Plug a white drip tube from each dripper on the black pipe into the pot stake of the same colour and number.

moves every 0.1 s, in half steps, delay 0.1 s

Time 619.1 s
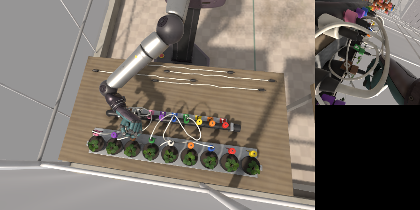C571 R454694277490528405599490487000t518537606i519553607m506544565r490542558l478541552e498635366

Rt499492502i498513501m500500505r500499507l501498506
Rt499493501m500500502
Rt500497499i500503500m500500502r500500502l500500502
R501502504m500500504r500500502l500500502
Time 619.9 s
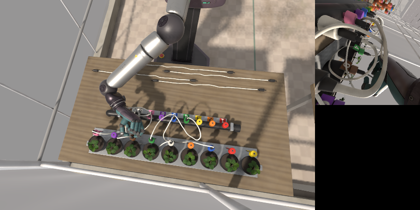C571 R454693280490529405599490487010t517529606i517565608m506543574r490540566l479539560e500634366

R509446582512512484500
R514434599519518477500
R517432611522520474500
R519434619524522472500e561412499
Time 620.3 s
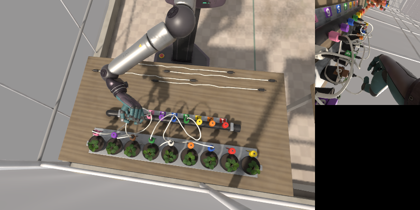C571 R456684295485538409595481477010t517529606i517565608m506543574r490540566l479539560e509620363

R521436622524522472500
R525440622524522470500
R537446618526522470500
R564466597525524468500
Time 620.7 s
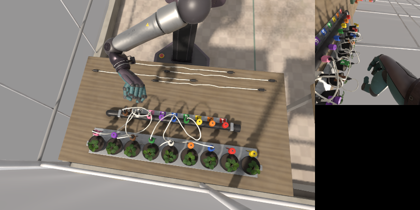C571 R460674316481553417587470461010t517529606i517565608m506543574r490540566l479539560e518606365

R594488572525524468500e588436519
R617510546526524470500e603446524
R626522531526522472500e608452530
R631528522524522472500e605450538
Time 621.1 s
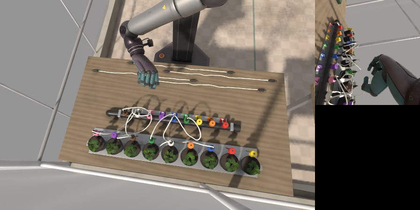C571 R478674327481568429574463444010t517529606i517565608m506543574r490540566l479539560e534595369

R630530518522520472500e600452543
R630530518522522472500e593452550
R628530518522520472500e585452553
R628528518522520472500e580452558
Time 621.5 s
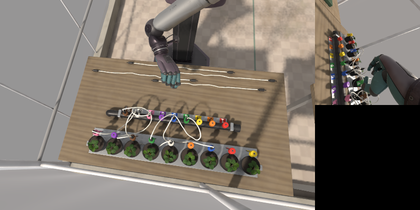C571 R504681330486581443557460429010t517529606i517565608m506543574r490540566l479539560e551587377

R628530518522520472500e574454561
R628530516522522472500e567456564
R628530516524522472500e559458566
R626530518524522472500e551462565
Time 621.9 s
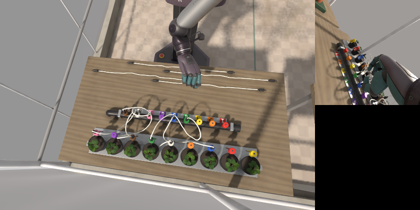C571 R524686333493589454543461418010t517529606i517565608m506543574r490540566l479539560e562579388

R626532519526524472500e542466560
R626534517526524470500e535470553
R626534517527526467500e527476544
R624536517525524468500e528488538
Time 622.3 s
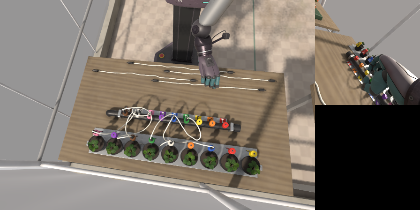C571 R546692336504595469524469408010t517529606i517565608m506543574r490540566l479539560e569574397

R624536517524522470500
R624540517520520475500
R624544517517518479500
R622548519517516479500
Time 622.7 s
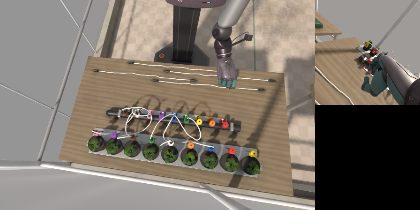C571 R569700339516597480507479402010t517529606i517565608m506543574r490540566l479539560e575575402

R620552517519516479500
R616556518521518477500e540538508
R614558516520520475500e539544504
R601558514519520477500e536548500
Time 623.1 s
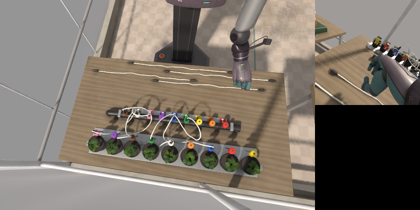C571 R590709342528596490495491401010t517529606i517565608m506543574r490540566l479539560e582581404

R587556511515516479500e530548495
R561548504510510486500
R541538502507506491500
R520522501
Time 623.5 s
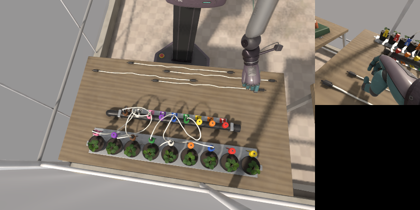C571 R603718344536593494486499401010t517529606i517565608m506543574r490540566l479539560e586589403

hold
R500502502
hold
hold
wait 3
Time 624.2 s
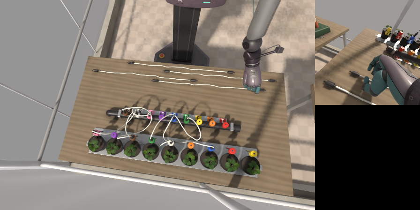C571 R604720344537593495486500401010t517529606i517565608m506543574r490540566l479539560e586590403

hold
R496496503
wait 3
R514510498
R530522495
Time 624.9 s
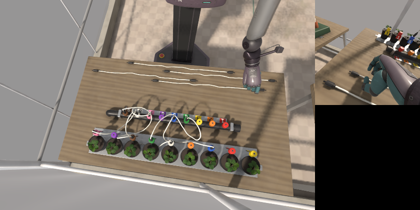C571 R605720343537593495486500401010t517529606i517565608m506543574r490540566l479539560e586590403

R544534495
R546536495500498498500
R534534497
R520532499
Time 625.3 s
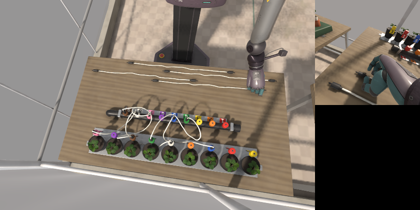C571 R612726342537593495487500401010t517529606i517565608m506543574r490540566l479539560e591597404

R510528500
R502524502
hold
R498506500
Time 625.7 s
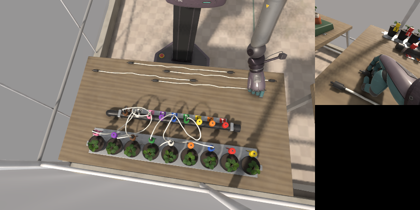C571 R613730342538593495487500401010t518529606i518564608m506543574r490540566l479539560e592601403

hold
Rt500505500i501495500
hold
Rt500504501
Rt499502501i500496501
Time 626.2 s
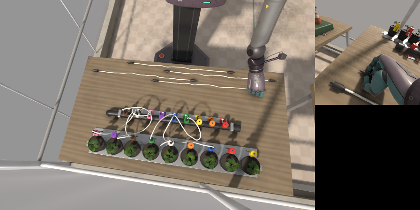C571 R614731342538592495487500401004t518533606i519560607m506543574r490540566l479539560e592602403

Rt499502501i500496501
Rt499499500i499500500
Rt501510495i502490494m500500499r500500498l500500498
R497504505t503521486i505481485m500500497r500500497
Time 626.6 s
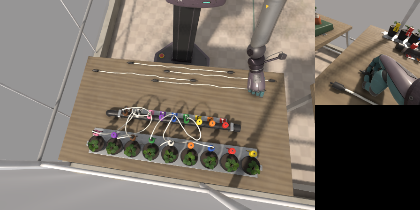C571 R614730342538592495487500401003t518533606i518558608m506543574r490540566l479539560e592602403

Rt504528480i506475479l501500497
Rt504527481i506476480m500500497r500500497
Rt503527481i506474480m500500497r500500497l501501497
Rm500500497r500500497
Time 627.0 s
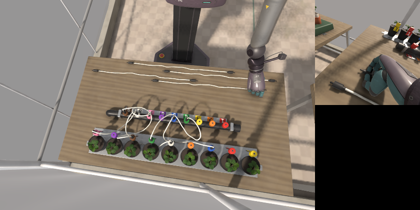C571 R614731342538593495487500401000t519537604i519557606m506543571r490540562l479539557e592602403

Rm500500497r500500497l500500498
Rm500500497r500500497l500500498
hold
Rm500500497r500501498l500501498
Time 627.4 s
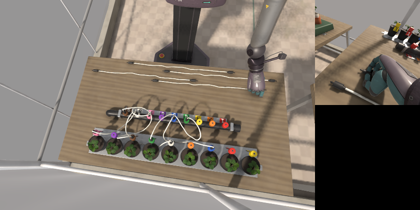C571 R614731342538593495487500401000t518537605i519557606m506544566r491540559l479540553e592602403

Re495500493
Re477494471
Rm500501498r499501499l500501499e460490452
Re446488438
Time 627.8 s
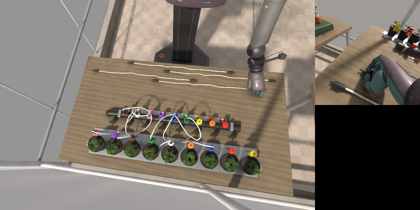C571 R614731342538593495487500401000t518537605i519558607m506544564r490541557l479541552e589601400

Re439492433
Rt504526481r500501499l500500499e432496430
Re426502429
Re422510429
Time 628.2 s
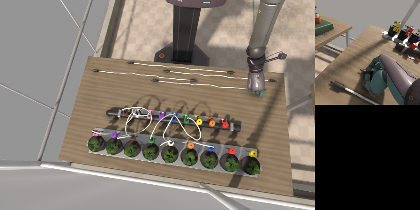C571 R614731342537593495487500401000t518537605i519558607m506545563r490542556l478542551e578599388

Re416516430
R498494500e429508446
R498484500e453498469
R495474497
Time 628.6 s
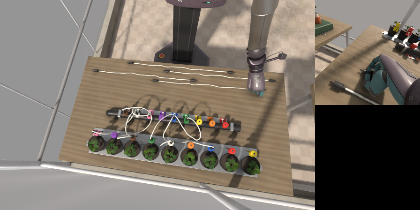C571 R613730342537593495487500401000t518537605i519558607m506545563r490542556l478542551e566600379

R495466493t503522484i505476482m500501499r500501499
R489468483499498504500t503519488i505479486m500501498r500501498l500501499
R488470476494494513500t502515491i504482489m500501498l500501498
R484470462490488524500t501511494i503486492r499501499l500501499
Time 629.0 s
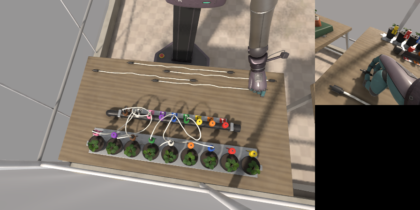C571 R612725339535594495488499401000t518537605i518557607m506546561r490543555l478542550e565596380

R479464445483482535500
R472456425479478546500m500500501r500500501l500500501
R468450410476476552500
R465448404474474555500l501499501
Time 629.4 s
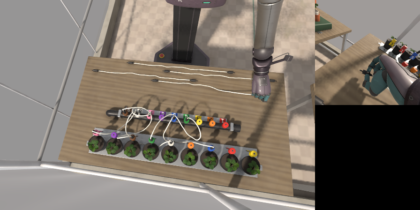C571 R607719327512598487502486401001t518536605i519557607m506546561r490543555l477543550e573591387

R462448401475472557500t502516491i504484490m500499501
R462448401475472557500t502519488i504481487
R462448399475472557500t503521486i505479485
R462448401473472557500t503524483i505477482
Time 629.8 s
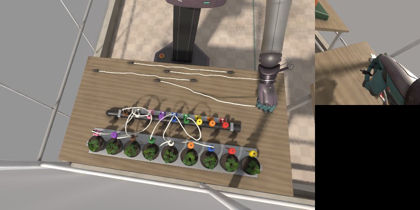C571 R600710309483594472524476406000t518536605i519557607m506545562r490543555l478542551e580593393

R460450401473472557500t504526481i506475480
R460450401473472557500t504527480i507474478
R460450401475472557500
R460448401473472557500
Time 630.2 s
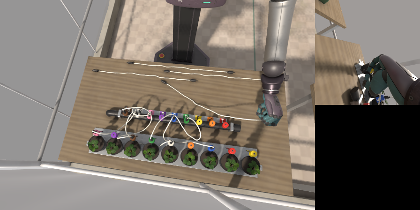C571 R592701290460579453548475416000t518537605i519557607m506545562r490543555l478542551e583599393

R460450401473474557500
R460454403473472557500
R461456405475472557500
R460470415476474550500
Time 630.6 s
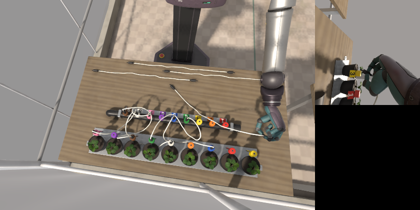C571 R585692272446553435569483429000t518537605i519557607m506545562r490543555l478542551e583607390

R462488427480480542500
R469510446485484531500
R476522461489490522500
R483522480492492513500t503523484i506476481m500501500
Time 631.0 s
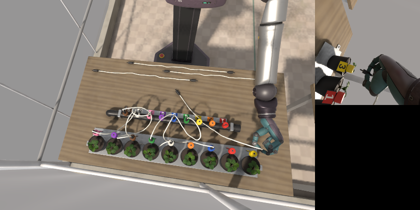C571 R580691260444534425578492438000t519537605i519557607m506545562r490543555l478542551e580617385

Rt502519488i505479485m500501498r499501498l500501499
R496502501t501515491i504482489
Rt501511494i503486492
Rm500500501r500500501
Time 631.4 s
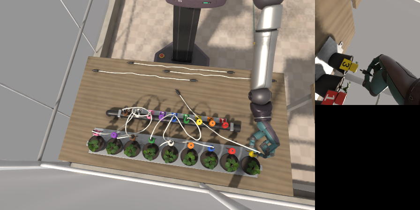C571 R579693259445531423580493440000t518536605i519557607m506546560r489544554l478543549e579620384

hold
hold
Rt501513493l501499501
hold
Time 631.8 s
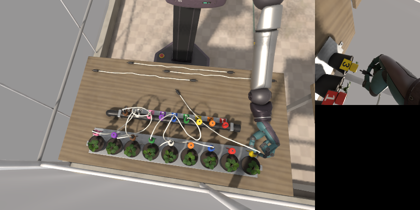C571 R579693259445531423580493440001t518535605i519556607m506546562r490544555l478542550e579620384

hold
hold
hold
hold
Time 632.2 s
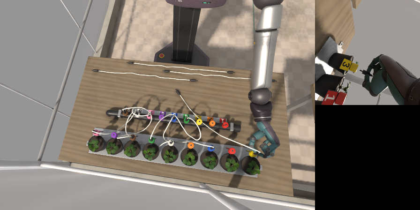C571 R579693259445531423580493440001t518535605i519556607m506546562r490544555l478542550e579620384

hold
hold
hold
hold
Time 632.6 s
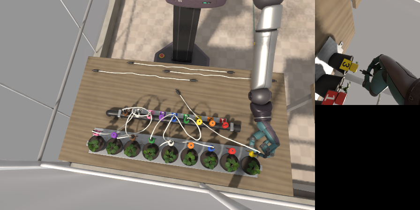C571 R579693259445531423580493440001t518535605i519556607m506546562r490544555l478542550e579620384

R500502502500500502500
R500504502501500506500
R501508504
R501506504499500504500
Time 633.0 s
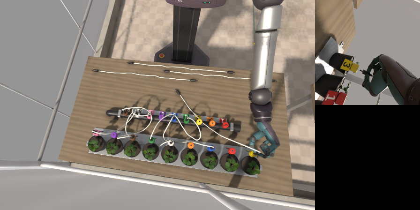C571 R579694259444530423580495440001t518535605i519556607m506546562r490544555l478542550e579621384

R501508504
R500508502
R498508502
R498506502
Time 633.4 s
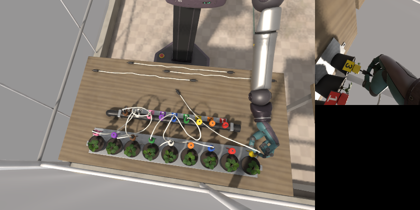C571 R580696259444529423580496440001t518535605i519556607m506546562r490544555l478542550e579623384

R496508503
R496510503t502516491i504484489m500499501
R496510503t503519489i504481487
Rt504522487i505479484
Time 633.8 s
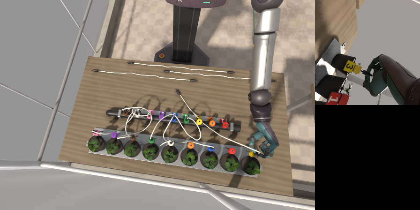C571 R580696259444529423580495440000t517536605i519557607m506545562r490544555l478542550e579624384

Rt505524484i506477481
Rt505527481i506475478
Rt505528480i507474477
hold
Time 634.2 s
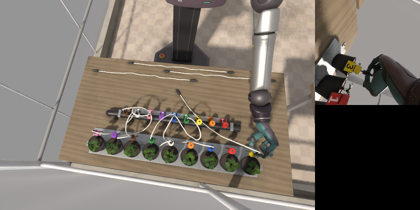C571 R579696259444529423580495440000t517536605i519557607m506545563r490544555l478542550e579624384

R497508505
R497512505
R495518507497500496500
R493526507495498493500
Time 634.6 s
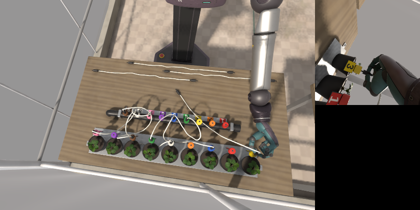C571 R580697259444529423580495440000t516537605i519557607m506545563r490544555l478542550e579624383

R489532508493488491500
R487534508494476491500
R487536506497464494500
R487536506501456496500
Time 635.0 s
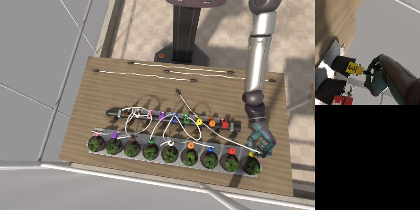C571 R579698259455528415586487450000t513538604i518558607m506545563r490544556l478542550e577626382

R487536506502454498500
R487534506504456499500
R487534506504468501500
hold
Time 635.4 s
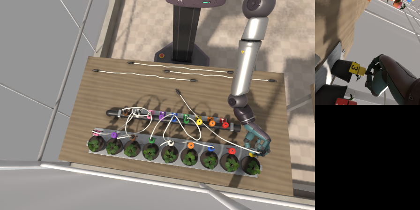C571 R580700259478528407595486473000t512539604i518559607m506545563r490544556l478542550e571626377

hold
hold
hold
hold
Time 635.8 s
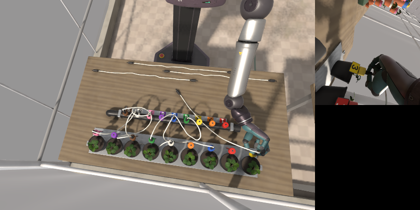C571 R580700259481528406596486476000t512539604i518559608m506545563r490544556l478542550e570626377

hold
R492516503
R494506503
R496498503
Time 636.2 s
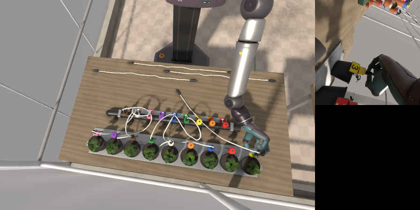C571 R580700259480529406596486476000t512539604i518559607m506545563r490544556l478542550e570625377

R498494502
R498494502
hold
Rt508524482i507473479
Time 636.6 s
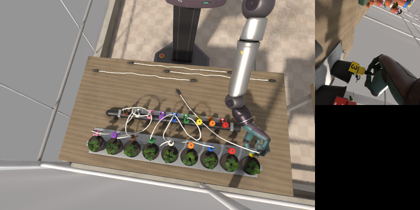C571 R580699259480529407596487475000t514538604i518559607m506545563r490544556l478542550e570624377

Rt507520485i506476483m500501499r500500499
Rt506517489i505479487m500501498r500501498l500501499
Rt504512494i503485492
Rt501505498i501495498m500499500r499500500l500500499
Rt500500499i500501500m500499502r500500501l500499501
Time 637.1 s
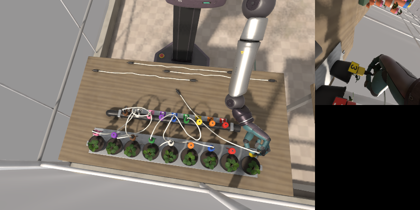C571 R580699259480529406596487476000t514537605i518559608m506545561r489544555l478543549e571624377

Rt500498500i500503500
Rt500495500i499505499m500500501
R498498500t502492501i499505499m500499505r500499502l501499503
Rt503494501i499505499m500498507r500498504l502497504
Rt503497501i500501500m500499509r500498505l501499504
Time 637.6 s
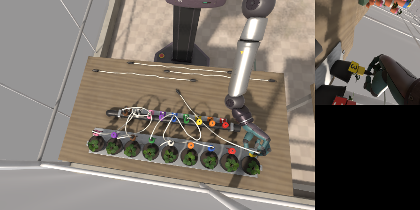C571 R580699259480529406596487476010t515530605i518565607m506543567r490543558l478540552e570624377

Rt502500501r500498507l501498504
Rm500501504l500500505
R499498506r500499504
R501492522
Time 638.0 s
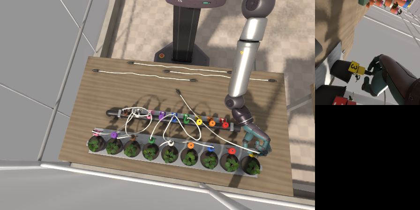C571 R580699259480529406596487476010t517529606i518565608m506544573r490541564l478539558e570624377

R506484540500502498500m500500501r500500501l501500501
R511466559501514492500r500500501
R516450574504528485500e561432555
R518438590507542479500
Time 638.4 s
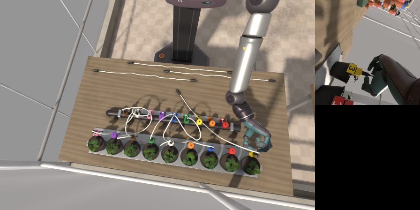C571 R582695267475531408594483469009t517530606i518565608m506544574r490541566l479539559e577616382

R517436605508550474500
R514436613508554472500
R512440617510556472500
R511442620510556472500
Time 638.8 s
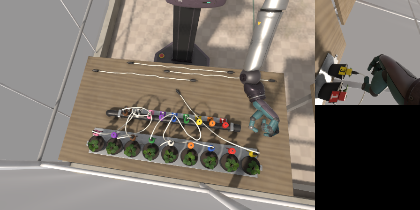C571 R583686283458539418580473446009t517530606i518565608m506544574r490541566l479539559e588600398

R505446619510556472500
R483460612510558472500
R457478602511560470500
R426500583511560470500
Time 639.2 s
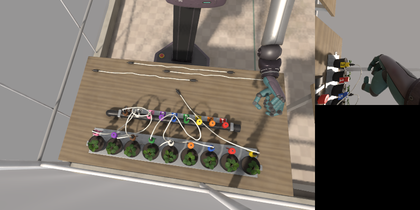C571 R583678303441552438552465422009t517530606i518565608m506544574r490541566l479539559e591587412

R403518564512558472500
R387528552510558472500
R382534549510556472500e471484470
R382538547508556474500
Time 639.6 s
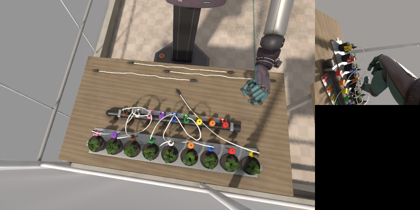C571 R566681315434566463517465408009t517530606i518565608m506544574r490541566l479539559e586582409

R384542547508554474500
R386546546508554472500
R386550544510554472500
R388556546510556472500e451502443
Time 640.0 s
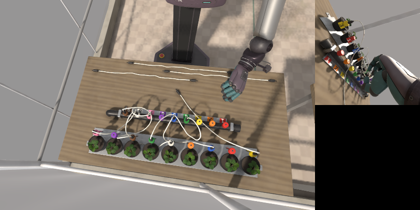C571 R546689324438578488481470407009t517530606i518565608m506544574r490541566l479539559e579580402

R389560544510556472500e446508438
R392564545509556470500e441512436
R391566543509556470500
R393568543509556470500
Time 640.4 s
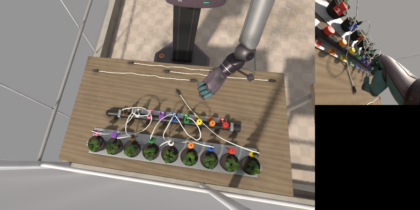C571 R525702333455588514443483420009t517530606i518565608m506544574r490541566l479539559e569582391

R397568543508554472500
R411564540506546477500
R429556538505536481500e438526453
R452546532504524487500
